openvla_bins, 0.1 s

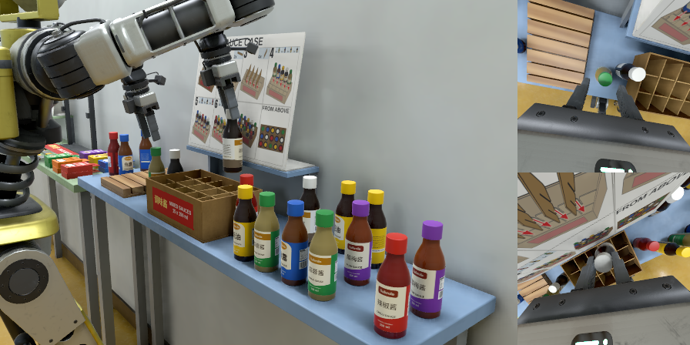R -63 -140 1130, 24 92 32, 38 21 -90, 29. L -301 -105 1335, 20 90 38, 62 18 -77, 50. Base. Camera 390, 0 -97 -23

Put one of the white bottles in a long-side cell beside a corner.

128 128 128 128 127 128 3 128 128 128 128 128 128 115 128 128 128
